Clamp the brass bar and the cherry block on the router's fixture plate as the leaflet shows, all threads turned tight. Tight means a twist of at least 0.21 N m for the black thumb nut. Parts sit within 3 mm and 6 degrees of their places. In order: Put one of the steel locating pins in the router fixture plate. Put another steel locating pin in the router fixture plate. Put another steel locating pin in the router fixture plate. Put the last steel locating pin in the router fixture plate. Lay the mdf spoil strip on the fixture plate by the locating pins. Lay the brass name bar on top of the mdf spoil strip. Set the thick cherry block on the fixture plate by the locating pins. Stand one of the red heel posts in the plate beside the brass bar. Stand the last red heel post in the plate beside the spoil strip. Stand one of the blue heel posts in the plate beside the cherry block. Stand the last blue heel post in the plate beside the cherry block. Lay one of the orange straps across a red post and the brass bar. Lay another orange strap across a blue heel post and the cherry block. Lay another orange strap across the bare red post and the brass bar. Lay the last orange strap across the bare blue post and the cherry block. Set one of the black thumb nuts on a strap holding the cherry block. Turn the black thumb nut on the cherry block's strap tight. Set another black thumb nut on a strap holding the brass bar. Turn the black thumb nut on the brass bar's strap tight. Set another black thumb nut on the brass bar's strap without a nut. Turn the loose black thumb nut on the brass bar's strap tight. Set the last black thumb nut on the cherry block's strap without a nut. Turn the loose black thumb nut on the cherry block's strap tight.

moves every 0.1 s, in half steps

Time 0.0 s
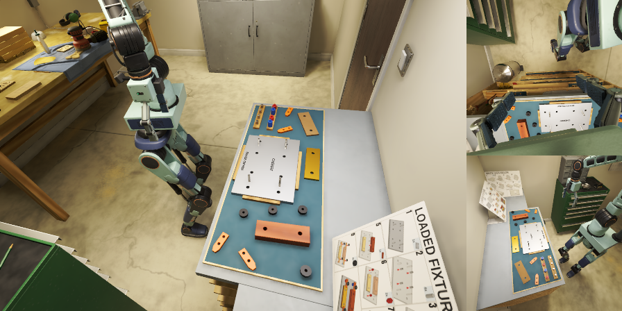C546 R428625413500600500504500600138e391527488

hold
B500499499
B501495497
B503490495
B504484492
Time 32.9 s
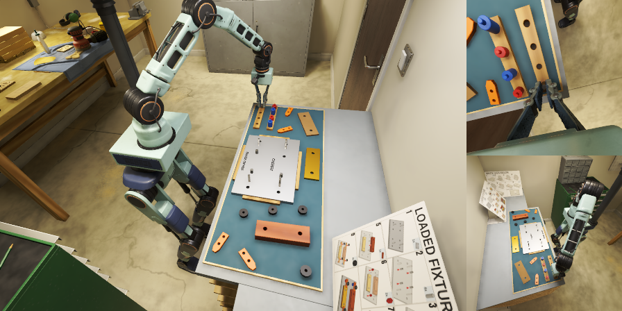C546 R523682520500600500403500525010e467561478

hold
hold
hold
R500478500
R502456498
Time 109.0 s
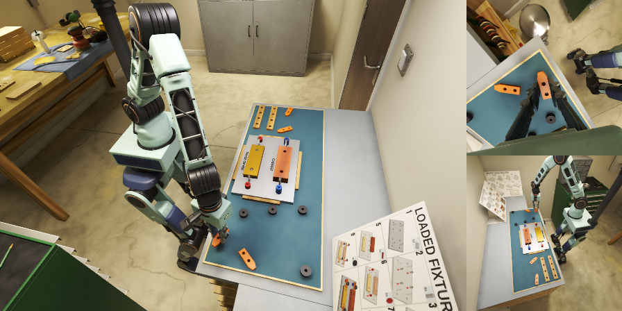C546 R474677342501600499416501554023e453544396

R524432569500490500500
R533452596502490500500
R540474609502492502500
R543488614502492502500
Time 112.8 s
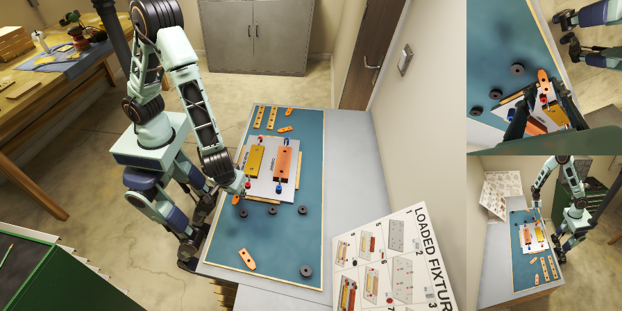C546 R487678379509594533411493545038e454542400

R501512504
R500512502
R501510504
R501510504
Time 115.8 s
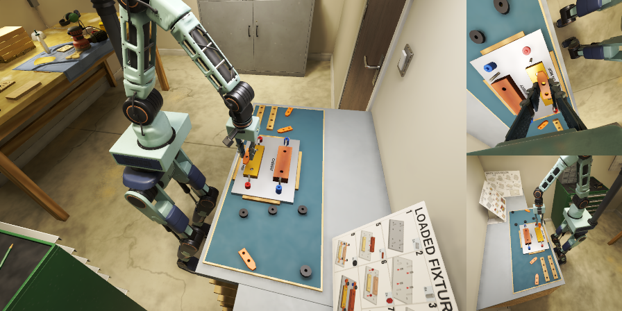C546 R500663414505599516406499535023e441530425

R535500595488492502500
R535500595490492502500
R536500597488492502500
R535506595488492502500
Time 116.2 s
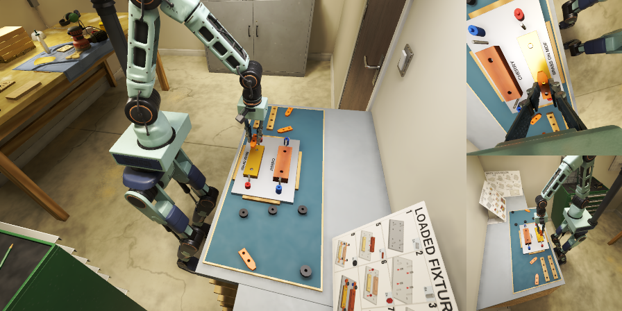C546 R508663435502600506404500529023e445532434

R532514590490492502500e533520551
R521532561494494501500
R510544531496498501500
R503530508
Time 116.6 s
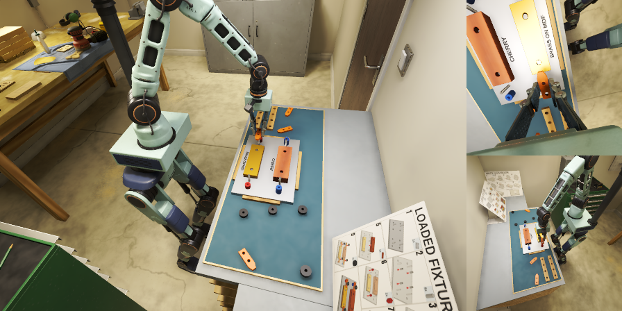C546 R513669449500600500403500525023e453536443

hold
R500500498
hold
hold
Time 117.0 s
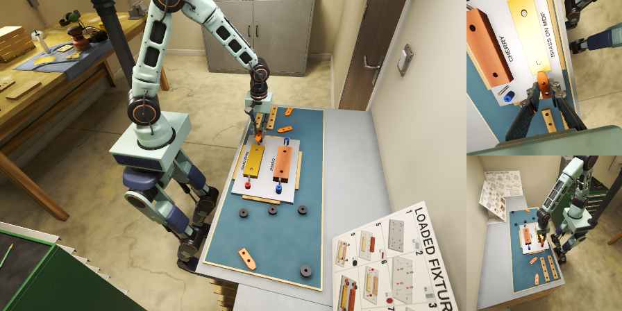C546 R513670449500600500403500525023e454537443

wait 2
R500502500
R500504500500498500500
R500508500
R500510500
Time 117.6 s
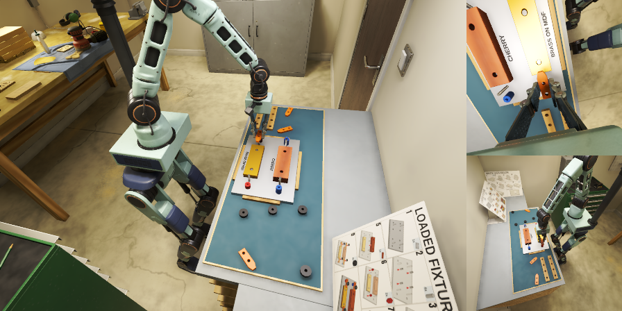C546 R513671449500600500403500525023e455537443

R500510500500500498500
R500510498
R498512498
R500512500
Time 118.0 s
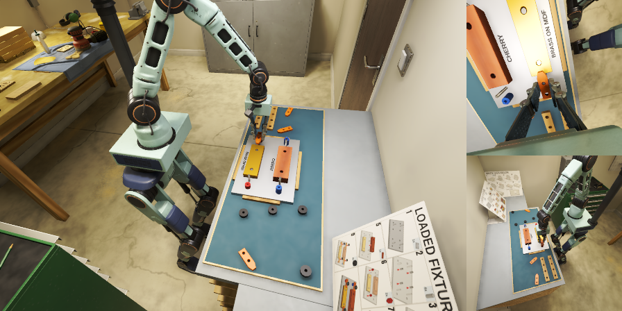C546 R513673449501600500403501525023e456538443

R500512500
R500510500
R500510500
R500512500
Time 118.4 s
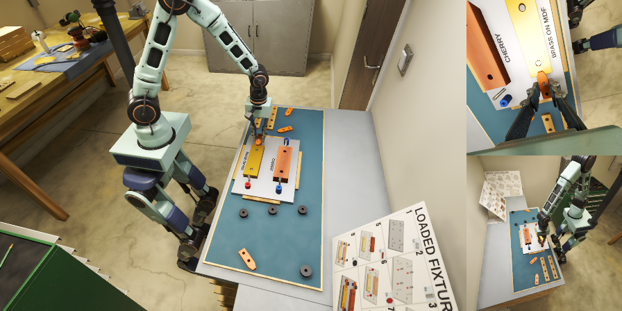C546 R513676449501600500403501525023e458539444

R500510500
hold
hold
R500502500500500500513
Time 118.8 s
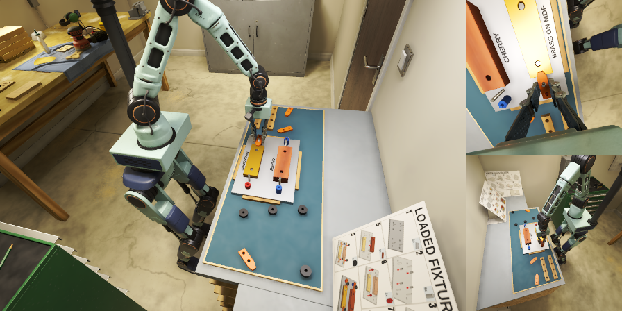C546 R513677449501600500403501524023e459539444

hold
hold
hold
hold
hold
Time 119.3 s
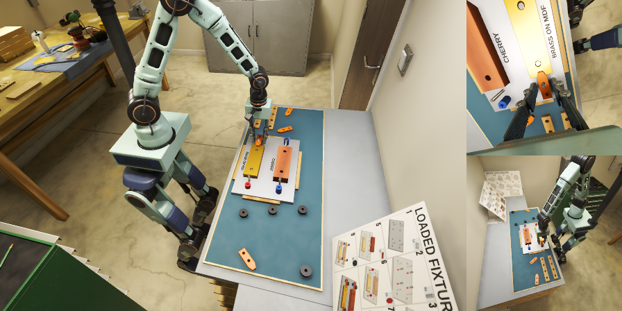C546 R513678449501600500403501525036e459540444

R500476500
R503454506500500500504
R521458529500504500500
R543474557500508500500
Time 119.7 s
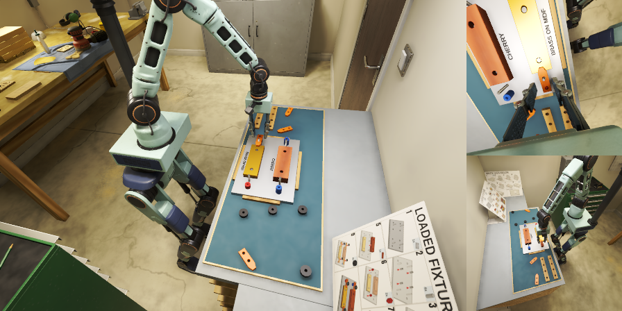C546 R515670452501600500403501526040e455538444

R557490579498508502500
R562496588500510500500
R565500592500510500500
R565500592500510500500
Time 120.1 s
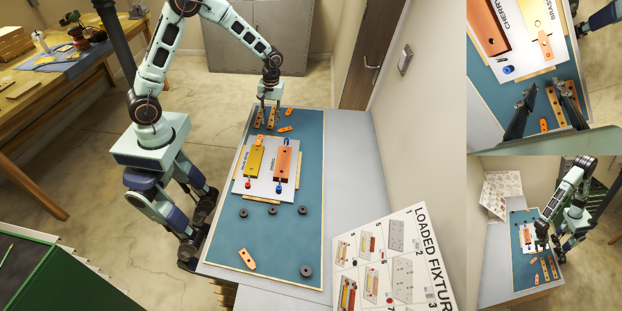C546 R528669470500600499405500533040e463544453

R567500594502510500500e538548552
R565502592502510498500
R565502592502510498500
R565506592502510498500
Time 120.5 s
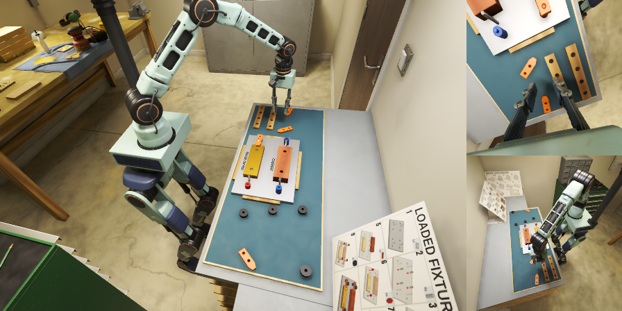C546 R543669490500600499408500540040e472556464

R562520587502510498500
R557534579502510498500
R540546556502508498500
R521548529502504498500
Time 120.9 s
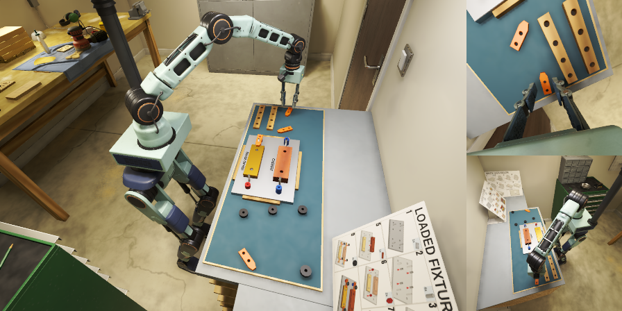C546 R555675506500600499411500546040e480574473

R510530510
hold
hold
hold
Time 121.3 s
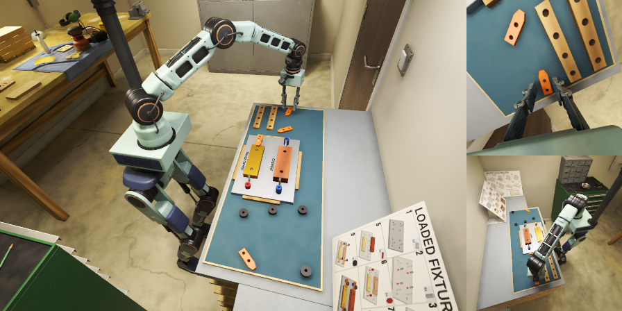C546 R556679508501600500412501547040e482577474

hold
hold
hold
R500512502
R499526504
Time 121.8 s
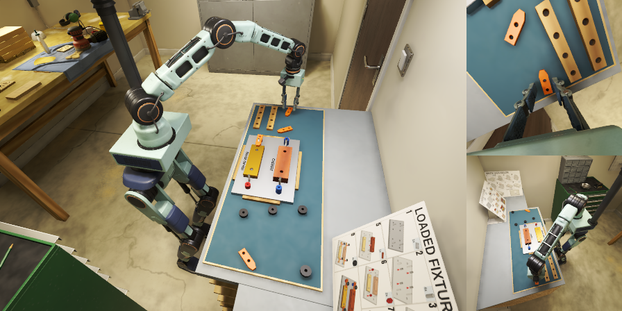C546 R556680508501600500412501547040e482577474

R499532504
R500526502500500500475
R500516500
hold
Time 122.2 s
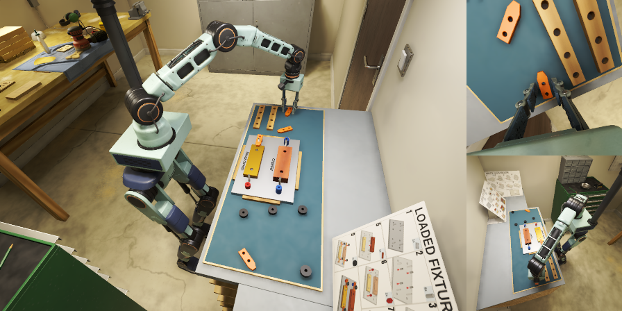C546 R556686508501600500412501547031e483580475

hold
hold
hold
hold
hold
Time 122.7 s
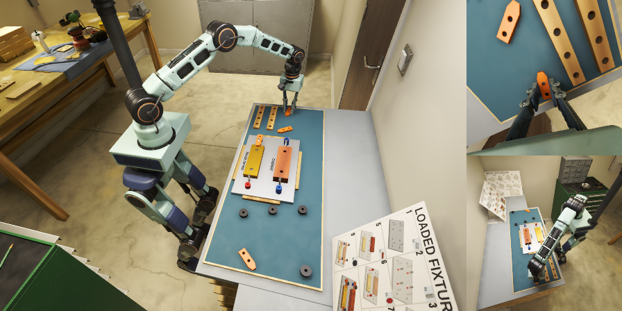C546 R556686508501600500412501547023e483580475

R502484500
R502466498
R498442488500496500500
R493426475498492502500
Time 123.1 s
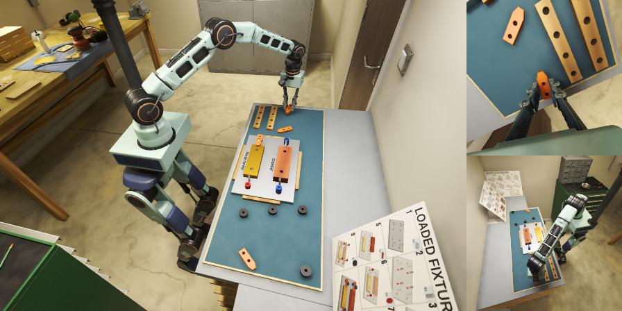C546 R556679507501600500411501546023e482576473

R488424445500492502500
R483440418500492500500
R480458398500490500500e473430452
R477476394498490502500
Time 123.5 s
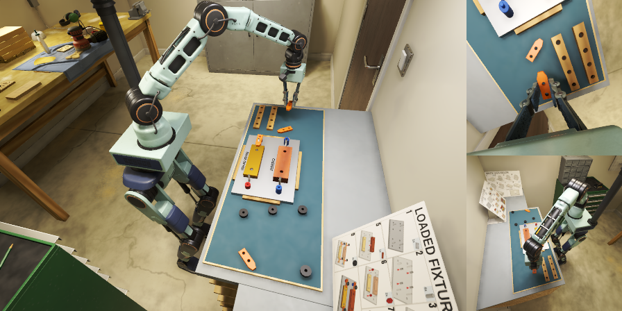C546 R552665491501600500408501540023e476561464

R477490390498490502500
R477496390498490502500
R479498390498490500500
R478500388498490500500
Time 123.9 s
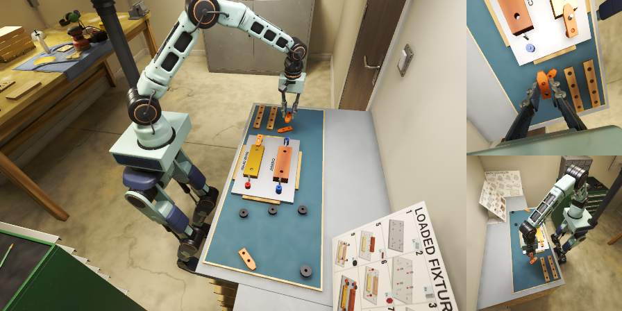C546 R547664467501600500405501532023e472551452

R476502388500490500500
R478504396500492500500
R484512420498494500500e495490472
R488518445498496502500e501500486
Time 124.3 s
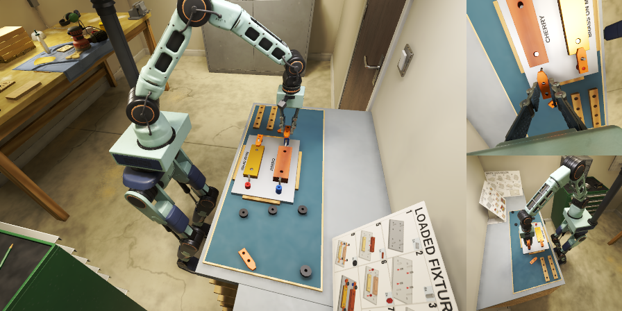C546 R542665445501600500404501526023e470547442

R493514475
R498504490500498500500
hold
hold
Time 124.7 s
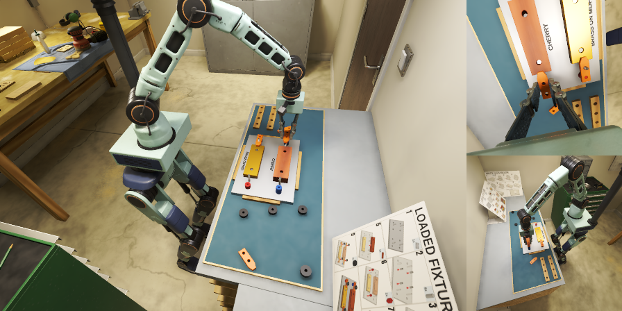C546 R541667442500600500403500525023e470547441

hold
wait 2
R500502500
R502506502
R502510502
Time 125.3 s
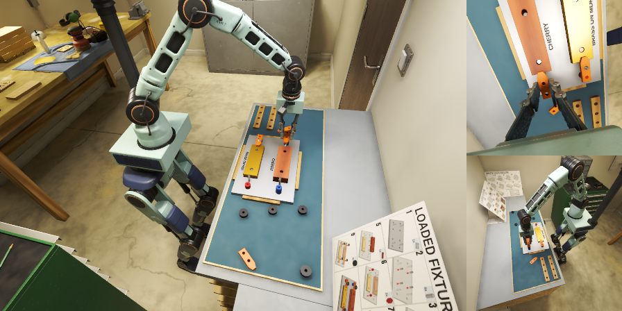C546 R542668442500600500403500525023e470547441

R500510500
R500510500
R500510500
R500512500
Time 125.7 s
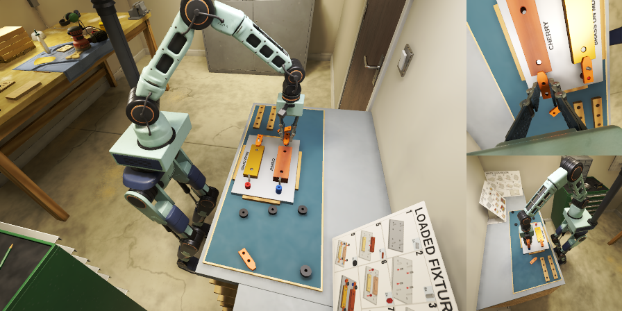C546 R542671442500600500403500525023e471548441

R500512500
R500512500
R500510500
R500510500
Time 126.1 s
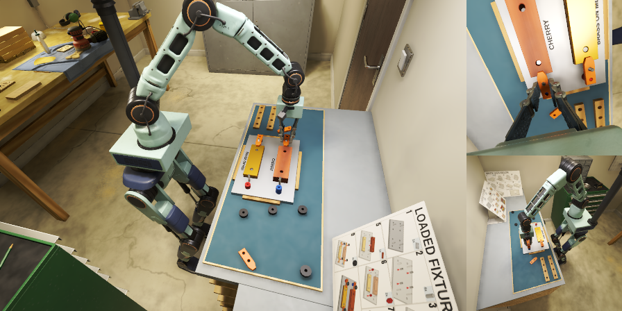C546 R542673442500600500403500525023e473549441

R500512500
R500510500
hold
hold
